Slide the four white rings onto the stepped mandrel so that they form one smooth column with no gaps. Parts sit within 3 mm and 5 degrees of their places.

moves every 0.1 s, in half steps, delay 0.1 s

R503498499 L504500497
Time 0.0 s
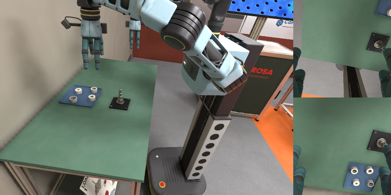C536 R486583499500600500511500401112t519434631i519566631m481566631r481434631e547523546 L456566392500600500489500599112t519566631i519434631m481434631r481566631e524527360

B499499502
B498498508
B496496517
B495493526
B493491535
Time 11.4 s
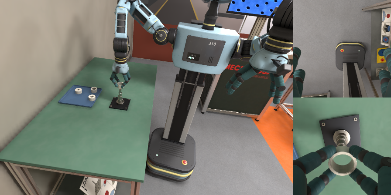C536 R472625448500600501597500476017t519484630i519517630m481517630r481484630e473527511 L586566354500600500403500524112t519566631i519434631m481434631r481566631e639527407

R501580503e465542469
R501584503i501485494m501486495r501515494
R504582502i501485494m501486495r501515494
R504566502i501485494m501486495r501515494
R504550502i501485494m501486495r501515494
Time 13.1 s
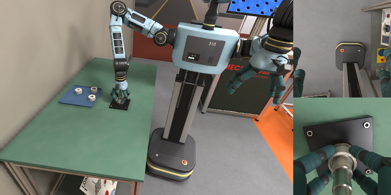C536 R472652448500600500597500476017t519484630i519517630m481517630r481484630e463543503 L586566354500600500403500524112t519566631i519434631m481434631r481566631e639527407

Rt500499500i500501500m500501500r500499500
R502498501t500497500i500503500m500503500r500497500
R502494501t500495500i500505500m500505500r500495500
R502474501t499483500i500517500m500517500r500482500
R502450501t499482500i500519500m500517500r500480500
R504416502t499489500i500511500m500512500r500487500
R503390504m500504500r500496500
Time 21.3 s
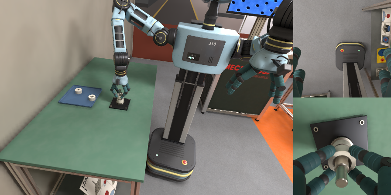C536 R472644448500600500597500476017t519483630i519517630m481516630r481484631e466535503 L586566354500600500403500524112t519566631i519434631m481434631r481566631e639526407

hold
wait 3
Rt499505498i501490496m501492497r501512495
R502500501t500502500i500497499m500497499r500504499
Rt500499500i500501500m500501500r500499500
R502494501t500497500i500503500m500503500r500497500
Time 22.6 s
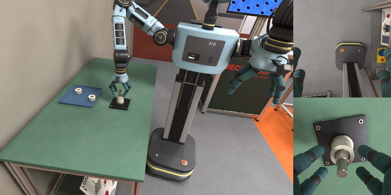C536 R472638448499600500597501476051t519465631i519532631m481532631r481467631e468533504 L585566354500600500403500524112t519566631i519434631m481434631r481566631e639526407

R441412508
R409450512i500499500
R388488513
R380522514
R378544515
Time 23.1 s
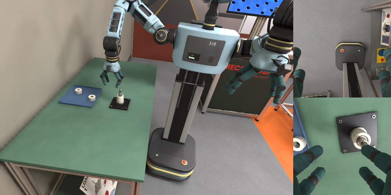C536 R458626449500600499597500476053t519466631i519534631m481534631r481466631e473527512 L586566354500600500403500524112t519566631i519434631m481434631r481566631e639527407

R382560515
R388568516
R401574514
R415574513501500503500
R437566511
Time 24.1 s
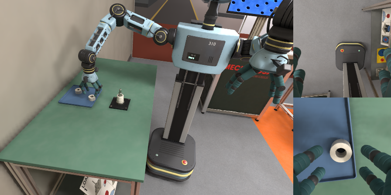C536 R429647453500600500597500476052t519466631i519534631m481534631r481466631e462547506 L585566354500600500403500524112t519566631i519434631m481434631r481566631e639526407

hold
hold
R502516501t500505500i500495500m500495500r500505500
R504534502
R504544502t500505500i500495500m500495500r500505500
R503542504t500505500i500495500m500495500r500505500
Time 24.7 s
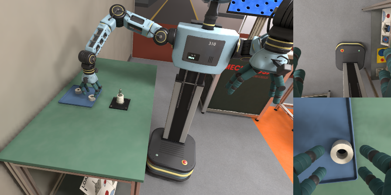C536 R428649453500600500597500476046t519469631i519531631m481531631r481468631e462549506 L586566354500600500403500524112t519566631i519434631m481434631r481566631e639526407

R501528503t500505500i500495500m500495500r500505500
Rt500505500i500495500m500495500r500505500
R504504502t500504500i500495500m500495500r500505500
Rt500504500i500495500m500495500r500505500
Rt500504500i500495500m500495500r500505500
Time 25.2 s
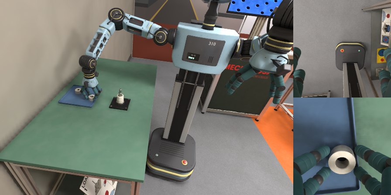C536 R428655453500600500597500476034t519475631i519525631m481526631r481474631e460552505 L585566354500600500403500524112t519566631i519434631m481434631r481566631e639526407

Rt500504500i500495500m500495500r500505500
Rt500504500i500495500m500495500r500505500
Rt500504500i500495500m500495500r500505500
Rt499500500i500499500m500499500r500501500
Rt500503499i500493498m500493498r500507498
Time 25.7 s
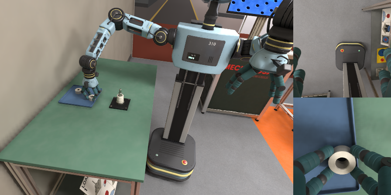C536 R428655453500600500597500476022t519481631i519519631m481520631r481480631e460552505 L586566354500600500403500524112t519566631i519434631m481434631r481566631e639526407

Rt500507497i500487495m500487495r500513495
Rt500511496i500483493m500483493r500517493
R502494501i500485494
R502476501m500486495r500516494
R504454502t500507497
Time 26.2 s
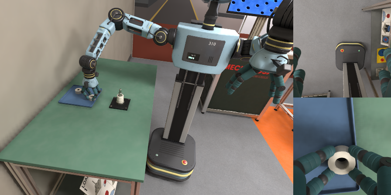C536 R428655453500600500597500476016t519484630i519516630m481516630r481482631e460552505 L585566354500600500403500524112t519566631i519434631m481434631r481566631e639526407

R509422500
R519398499m500487495
R539382496e532428525
R564378496e541424529
R593392492e544428529
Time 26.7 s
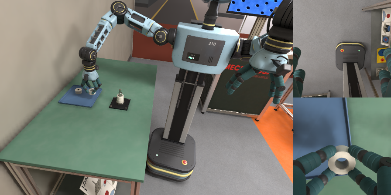C536 R430641453499600499597500476016t519485629i519516630m481516630r481482631e464542507 L585566354500600500403500524112t519566631i519434631m481434631r481566631e639526407

R617414491
R636442490
R645466489
R641486489
R631502490
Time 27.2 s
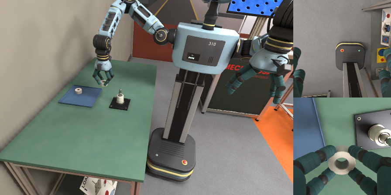C536 R451625450499600499597501476016t520484629i519516630m481516630r481482631e473529512 L586566354500600500403500524112t519566631i519434631m481434631r481566631e639527407

R607510493
R583512495501500498500
R552510497
hold
R513502501
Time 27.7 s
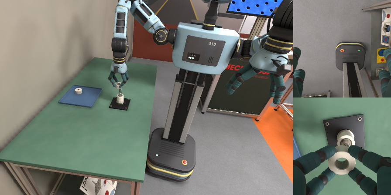C536 R471626448499600500597501476016t520484629i519516630m481516630r481482631e475525510 L586566354500600500403500524112t519566631i519434631m481434631r481566631e639527407

Rt499506499
hold
hold
R504526502496500498500
R502550501495500497500
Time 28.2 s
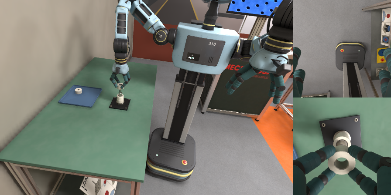C536 R472627448500600500597500476016t519483630i519516630m481516630r481482631e474525510 L586566354500600500403500524112t519566631i519434631m481434631r481566631e639527407

R504558502
R501548503
R503536504
R504530502
R504528502
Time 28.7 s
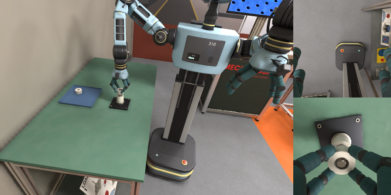C536 R472636448501600498597498476016t519483630i519516630m481516630r481482631e471529506 L585566354500600500403500524112t519566631i519434631m481434631r481566631e639527407

R504526502
hold
hold
R504502502
hold
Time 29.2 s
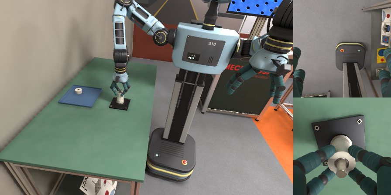C536 R472640448501600498597499476016t519483630i519516630m481516630r481482631e469531504 L586566354500600500403500524112t519566631i519434631m481434631r481566631e639527407

hold
Rt499505498i501490496m501490496r501512495
R502500501t500502500i500496499m500497499r500504499
R502498501t500499500i500501500m500501500r500499500
R502492501t500497500i500503500m500503500r500497500
R504474502t500495500i500505500m500505500r500495500
R498450504t499483500i500517500m500517500r500484500
R482422508t499482501i500518500m500518500r500484500
R460408515t499489501i500512500m500512500r500489500
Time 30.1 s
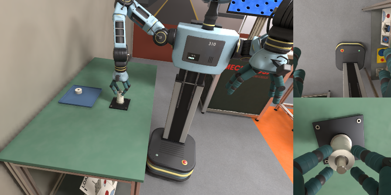C536 R472637448501600498597499476030t519476630i519522631m481523631r481476631e470530506 L585567354500600500403500524112t519566631i519434631m481434631r481566631e639527407

R425424525r500496500
R393452532t500501500
R371484539503500499500
R360506542
R360522544
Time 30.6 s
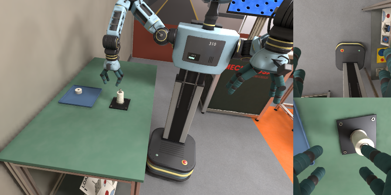C536 R458625452501600498597498476052t519466631i519534631m481534631r481466631e475526514 L586566355500600500403500524112t519566631i519434631m481434631r481566631e639527407

R360530544
R364538544503500504500
R364546544
R367554543
R369560542
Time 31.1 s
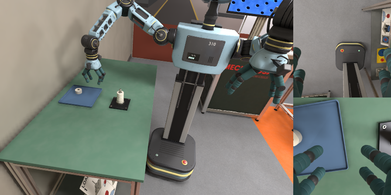C536 R431631460502600499597498476052t519466631i519534631m481534631r481466631e469535513 L586566354500600500403500524112t519566631i519434631m481434631r481566631e639527407

R381564537
R397564534503500504500
R418556528
R443548521
R467532514
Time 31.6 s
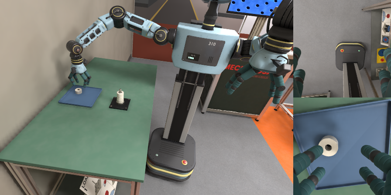C536 R408642467502600500597498477052t519466631i519534631m481534631r481466631e461552508 L585566354500600500403500524112t519566631i519434631m481434631r481566631e639527407

hold
hold
R501500503
hold
hold
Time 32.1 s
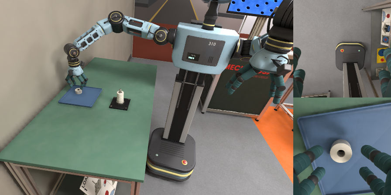C536 R403647468501600500597499476052t519466631i519534631m481534631r481466631e460556507 L586566354500600500403500524112t519566631i519434631m481434631r481566631e639527407

R501518503499500502500t500505500i500495500m500495500r500505500
R499536502
R499550502t500505500r500505500
R499550502t500505500i500495500m500495500r500505500
R504536502t500505500i500495500m500495500r500505500
R504520502t500505500i500495500r500505500
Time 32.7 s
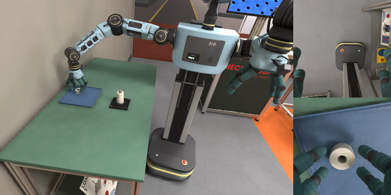C536 R403652468500600500597500477043t519471631i519530631m481530631r481470631e459561505 L586566354500600500403500524112t519566631i519434631m481434631r481566631e639527407

Rt500505500i500495500m500495500r500505500
Rt500505500i500495500m500496500r500505500
Rt500505500i500495500m500495500r500505500
Rt500505500i500495500m500496500r500505500
Rt500505500i500495500m500496500r500505500
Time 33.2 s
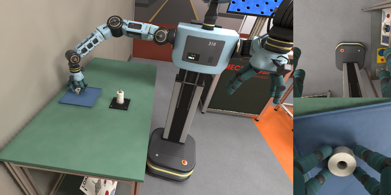C536 R403656468500600500597500476027t519479631i519522631m481523631r481478631e459562505 L586566354500600500403500524112t519566631i519434631m481434631r481566631e639527407

Rt500505500i500495500m500496500r500505500
Rt500500499i500500501m500499500r500505500
Rt500503499i500496499m500496499r500505499
Rt500507497i500489496m500489496r500510496
Ri500487495m500488496r500511495
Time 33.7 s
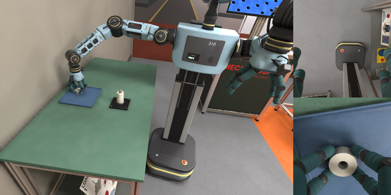C536 R403656468500600500597500476021t519483631i519520632m481521631r481482632e459562505 L586566354500600500403500524112t519566631i519434631m481434631r481566631e639527407

R502494501
R504476502i500489496
R504454502
R514424499
R531404494e516432525
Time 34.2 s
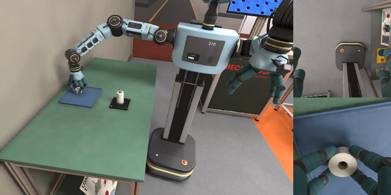C536 R403654468500600500597500476016t519485630i519517631m481518630r481483631e459561505 L585566354500600500403500524112t519566631i519434631m481434631r481566631e639527407

R561396485i500489496r500511496e526414532
R589400479t499506498i500487495m500490496r500513495e535406535
R614414471t499507498i500486495m500488496r500515495e539408533
R630430467i500485494m500488496r500516494e542416528
R639446463e541426520
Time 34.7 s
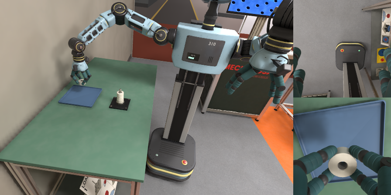C536 R414636465499600500597501476015t519486630i519517630m481517630r481483630e465544511 L586566354500600500403500524112t519566631i519434631m481434631r481566631e639527407

R644458463501500498500e538436514
R647468462r500515494e535446508
R649476461e529456502
R650486459
R650492459
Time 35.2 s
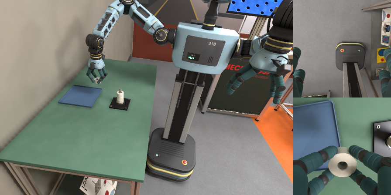C536 R440627457498600500597502476014t518487630i519517630m481516630r481483630e472530514 L586566354500600500403500524112t519566631i519434631m481434631r481566631e639527407

R641498464
R628504466
R606506474
R581508481
R552506488
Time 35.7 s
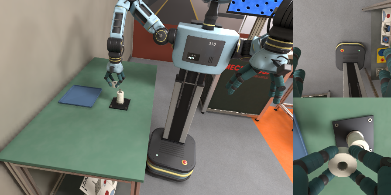C536 R466627450498600501597502476013t518488630i519517630m481515630r481483630e474526510 L586566354500600500403500524112t519566631i519434631m481434631r481566631e639527407

hold
Rt500502500i500490497m500496499r500510497
hold
Rt500502499i500489496m500495498r500511496
Rt500503498
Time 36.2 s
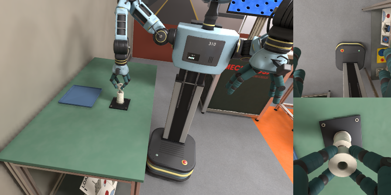C536 R472628448499600500597501476014t519486631i519517630m481516630r481483631e474526509 L585566354500600500403500524112t519566631i519434631m481434631r481566631e639527407

hold
R501502503
R501508503
R501516503t499505499i500490497
R501522503
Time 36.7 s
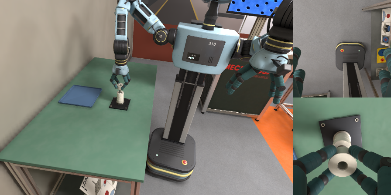C536 R472628448500600500597500476016t519485630i519517630m481518630r481483631e473526509 L586566354500600500403500524112t519566631i519434631m481434631r481566631e639527407

R501526503
R501528503
R502528501
R504526502
hold
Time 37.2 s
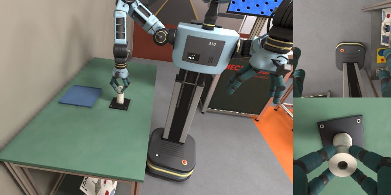C536 R472634448500600500597500476016t519485631i519517631m481518630r481483631e471528506 L586566354500600500403500524112t519566631i519434631m481434631r481566631e639527407

R504508502
hold
Rt499506498i500488496m500490497r500512496
Rt499507497i500487494m500488496r500514494
Rt499508497i500485494m500487496r500515494
Rt499506498i500489496m500490497r500512496
Rt500502500i500496499m500497499r500504499
R502498501t500499500i500501500m500501500r500499500
Rt500497500i500504500m500504500r500497500
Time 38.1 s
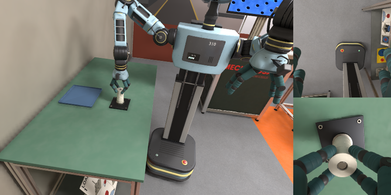C536 R472636448499600500597501476016t519485630i519517630m481518630r481483631e470529505 L586566354500600500403500524112t519566631i519434631m481434631r481566631e639527407

R502494501t500495500i500505500m500505500r500495500
R504480502t499485500i500513500m500514500r500487500
R503460504t499485500i500513500r500487500
R503434504t499491500i500508500m500506500r500492500
R503410504t500498500
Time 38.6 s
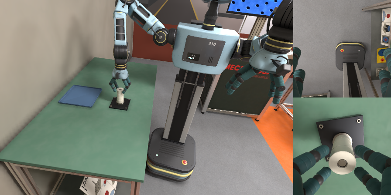C536 R472633448500600500597501476040t519472631i519528631m481529630r481472631e471528506 L585566354500600500403500524112t519566631i519434631m481434631r481566631e639527407

R504396502
R504392502i500499500e532488554
R504402502e519506552
R502420501e511512543
R501446503e505510523
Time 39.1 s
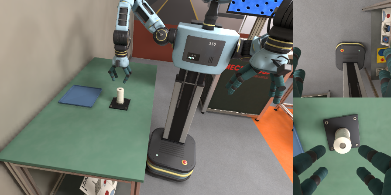C536 R472615448499600500597501476045t519469631i519530631m481530630r481469631e478524516 L586566354500600500403500524112t519566631i519434631m481434631r481566631e639527407

hold
hold
hold
hold
R504498502
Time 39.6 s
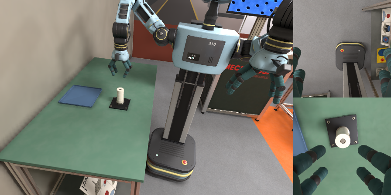C536 R472609448500600500597501476044t519469631i519530631m481530630r481469631e479525519 L586566354500600500403500524112t519566631i519434631m481434631r481566631e639527407

hold
hold
hold
hold
hold
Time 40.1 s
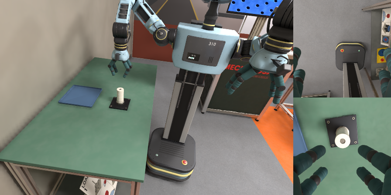C536 R472608448500600500597500476044t519469631i519530631m481530630r481469631e479525519 L586566354500600500403500524112t519566631i519434631m481434631r481566631e639527407

hold
hold
hold
hold
hold
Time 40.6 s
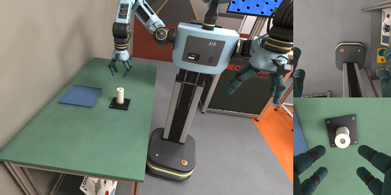C536 R472608448500600500597500476044t519469631i519530631m481530630r481469631e479525519 L586566354500600500403500524112t519566631i519434631m481434631r481566631e639527407

done
